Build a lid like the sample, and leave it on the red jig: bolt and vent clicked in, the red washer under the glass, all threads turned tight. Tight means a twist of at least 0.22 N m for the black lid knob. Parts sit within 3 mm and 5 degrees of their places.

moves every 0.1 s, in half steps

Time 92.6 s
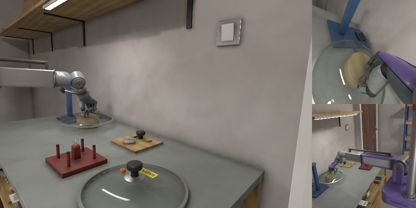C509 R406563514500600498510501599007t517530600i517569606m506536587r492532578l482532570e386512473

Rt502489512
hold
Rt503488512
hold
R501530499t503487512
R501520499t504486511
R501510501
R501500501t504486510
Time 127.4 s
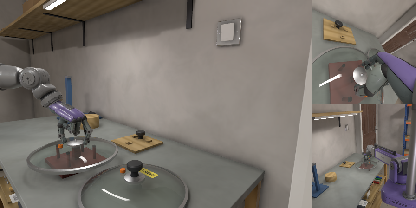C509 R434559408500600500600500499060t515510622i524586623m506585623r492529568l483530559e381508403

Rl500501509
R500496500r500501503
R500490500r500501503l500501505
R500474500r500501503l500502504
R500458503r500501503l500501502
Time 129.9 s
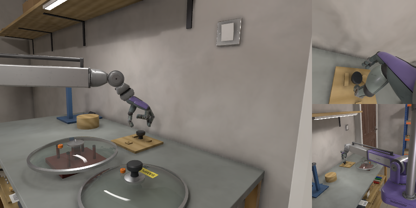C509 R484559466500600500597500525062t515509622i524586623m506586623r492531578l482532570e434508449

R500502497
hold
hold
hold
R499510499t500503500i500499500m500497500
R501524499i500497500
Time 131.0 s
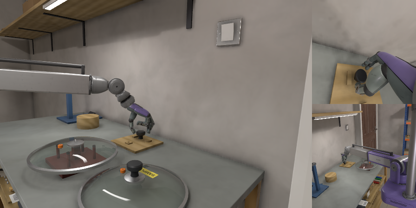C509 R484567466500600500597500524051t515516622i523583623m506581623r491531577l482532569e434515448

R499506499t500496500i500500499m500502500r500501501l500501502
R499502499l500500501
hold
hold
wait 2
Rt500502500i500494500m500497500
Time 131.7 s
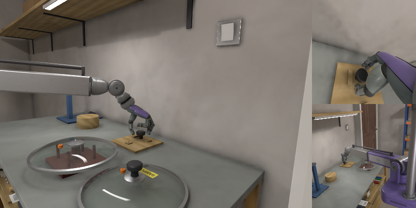C509 R484568466500600500597500524056t515513622i524583622m506583623r491532578l482532570e434516448

Rt500503500i500492500m500495500
Ri500492500
Rt500503500m500495500
Ri500496500m500496500
Rt500502500m500496500
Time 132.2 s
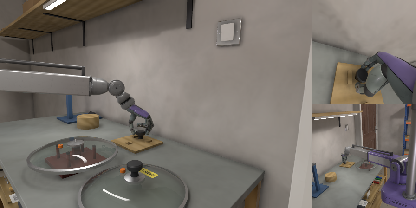C509 R484568466500600500597500524043t515516622i524573622m506576623r491532578l482532570e434516448

Rt500503500m500496500
Rt499503500i500498500m500496500
Rt499504500m500496500
Rt500504500i500498500m500496500
Rt500499500i500503500m500496500
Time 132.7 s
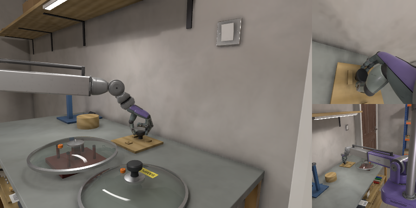C509 R484568466500600500597500524037t515519622i524572622m506571623r491532578l482532570e434516448

Rt501510498i500498500m500496499r500499498l501500499
Rt502522494i499492499m500491497r500499496l501499497
Rt503531490i499486498m499487495l502499496
R499494499m499485494r500499496l502499496
R499490499t502528491i498484497m499483494r500499496l502500496
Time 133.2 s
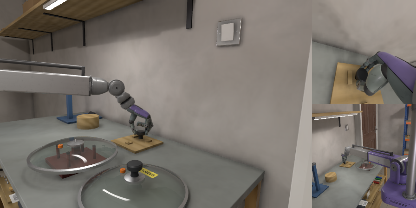C509 R484568466500600500597500524034t516522621i524572623m505571623r492531574l483531566e434516448

R499484499m500483494r500499496l502500496
R497480500i498485497r500499496l501499496
R497474500t502529490r500499496l501499496
R499466499
R499462499r500499496l500500498
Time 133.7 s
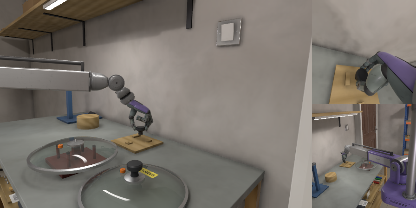C509 R484562466500600500597500524034t515522622i524571623m506570623r492529569l484530560e434512448

R499464499
R499476499r500499496l500501499
hold
Rr500500496l500501499
hold
hold
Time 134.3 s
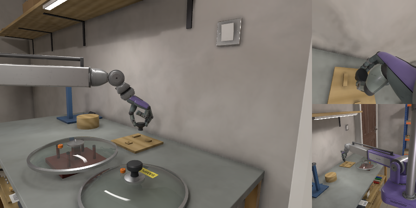C509 R484558466500600500597500524034t515522622i524571623m506570623r492528565l483531557e434508448

R483496483500498500500
R468494464
R450486443501496499500
R440482430500494500500
R430476420500492500500
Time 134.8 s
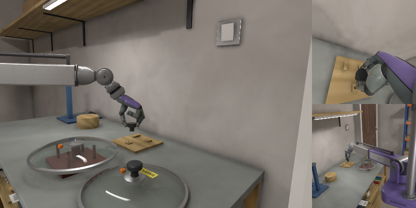C509 R474556454500600500596500528034t515522622i524571623m506570623r492528565l483531557e425506438

R428472416500492500500
R425470416500492500500
R425470416499492501500
R427472415499494501500
R428474416500494500500
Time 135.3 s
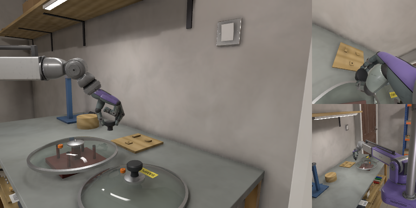C509 R455549432501600500594499534034t515522622i524571623m506570623r492528565l483531557e407500418

R428476416501492501500
R427478417500492503500
R431482419499492501500
R435488426499494501500
R447496440499496501500
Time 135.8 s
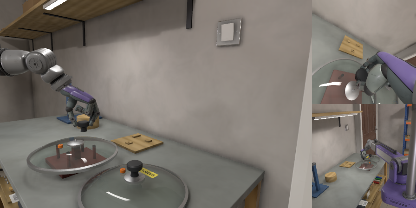C509 R438545412500600500592499540034t515522622i524571623m506570623r492528565l483531557e390497399

R461500457499496501500t501529490r500501498l501500500
R480502475
hold
hold
hold
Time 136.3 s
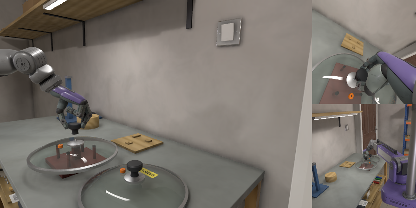C509 R434545408500600500591500541034t514522622i524571623m506570623r492529564l483531556e385497394

hold
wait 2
R497512500
R497524500
R499526499
R500516500
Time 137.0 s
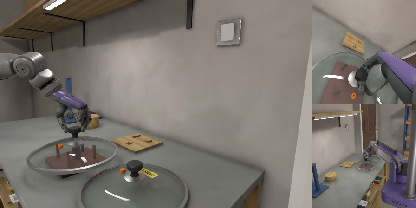C509 R434549408500600500591500541034t514522622i524571623m506570623r492529564l483531556e385500394

R500510500
R499508501500508500500
R499506499500542500500
R499502499500582500500
R499500499500606500500t504529490
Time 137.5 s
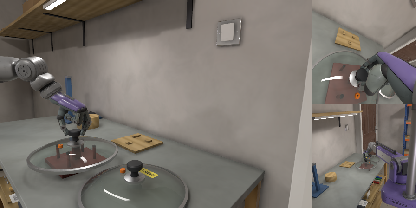C509 R434551408499600500599500515034t513522622i524571623m506570623r492529564l483531556e382502400

R499500499499608499500
R499500499499570499500
R499500499499530499500
hold
hold
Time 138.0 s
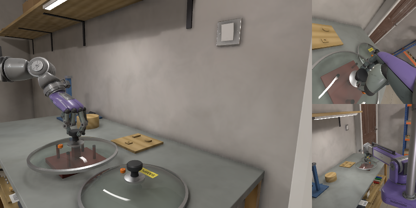C509 R434551408501600500593499465034t514522622i524571623m506570623r492529564l483531556e381502411

R500498503499492501500t503522494i499489498m500488496
R501496507499478501500t501508499i499496500m500496499r500500499
R504496516501452501500t500499500i500501500m500501500r500500501
R506498525501426501500r499500500
R503498534501404499500t502500500i500501500r500500499
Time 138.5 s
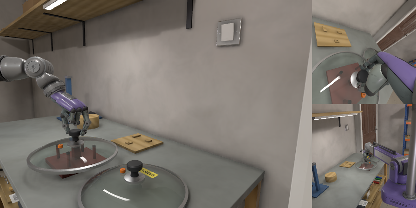C509 R435551411499600500600501494038t512519622i524571623m506572623r493529565l483531557e382501407

R500498531501400499500t502501500i500502500m500500499r500500499
R499498518501432499500t501498500i500504500m500503500
R500498506501472499500t501495500i500507500m500508500r500500503l500499503
R499498501t501492499i500510500m500510500r499499505l499500505
Rt501491500i500511500m500511500r499501509l499501510
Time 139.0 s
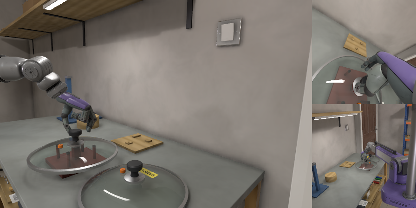C509 R435551415500600500591500541049t514515622i524579623m506579623r493529567l483530559e386501400

Ri500507500l499501507
Rt500497500r500501505l500501504
R514500505i500501500r500501503l500501502
R540498514r500502504l500501505
R560498513
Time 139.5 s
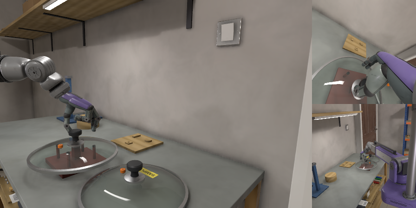C509 R438551416500600500591500541063t516508622i524586623m506586623r492530576l482532567e389501401

R565498502
R554498480t495503500
R532500453t491502500
R501500442t489499500
R470502448t489494500
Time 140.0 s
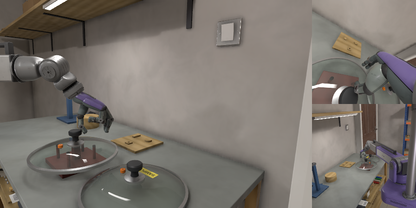C509 R449551411500600500591500540054t516517621i524586623m506586623r492532578l482532570e400501396

R450502471t494491500
R442502496t498490500
R452500520t502492500
R469498543t506494501
R495498551t508497501
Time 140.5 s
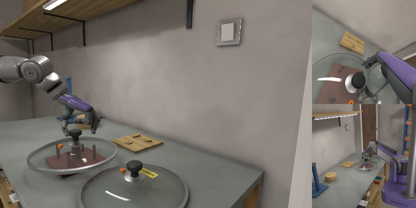C509 R438551410500600500591500541067t506504621i524586623m506586623r492532578l482532570e389502396

R520498548t510501501
R544500532t508506500
R558502509t502509499
R551500480t497509499
R532500453t493507499
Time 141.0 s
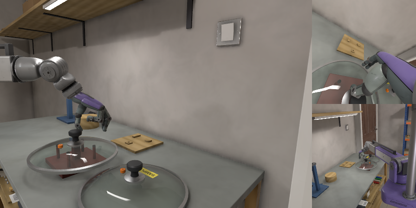C509 R447551416500600500591500540061t525509622i524586623m506586623r492532578l482532570e398501401

R502500441t491502500
R474502447t489496500
R452502469t489489501
R442502496t494485501
R451500522t499485501
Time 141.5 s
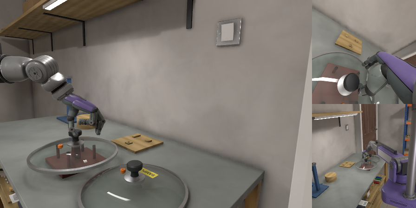C509 R442551407500600500591500541057t507514621i524586623m506586623r492532578l482532570e393502393

R467500543t505489501
R494500550t508495501
R520500548t510500501
R544500532t509505500
R558500509t504510499
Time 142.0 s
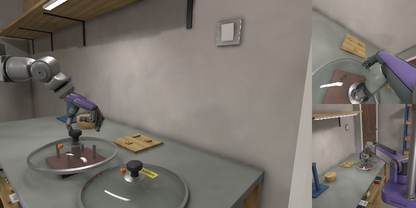C509 R441551417500600500591500541071t520500622i524586623m506586623r492532578l482532570e393502402

R552500481t498509499
R532500453t493506499
R502500441t491501500
R473502448t489495500
R452504469t490489500
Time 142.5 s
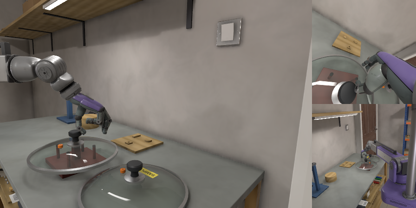C509 R447551408500600500591500540051t515520620i524586623m506586623r492532578l482532570e398501394

R442504496t495486501
R451500522t500489500
R468498541t505493500
R495498551t508497500
R520498548t509500500
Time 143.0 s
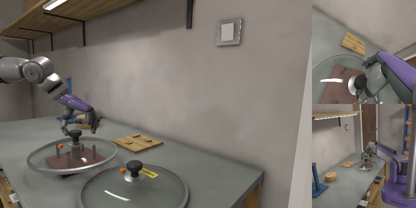C509 R438552413500600500591500541070t509501620i524586623m506586623r492532578l482532570e389502398

R543500533t508503500
R558500509
R552500481t497504500
R532500453t492503500
R502500441t491500500
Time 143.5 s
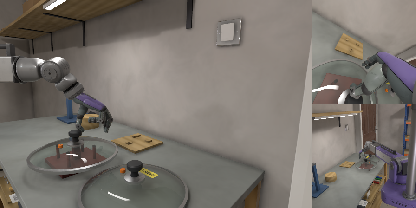C509 R448551414500600500592500540060t527511620i524586623m506586623r492532578l482532570e399502399

R474502444t488494500
R452506467t486486500
R442506494t491481500
R451504522t497485499
R468500541t502491499
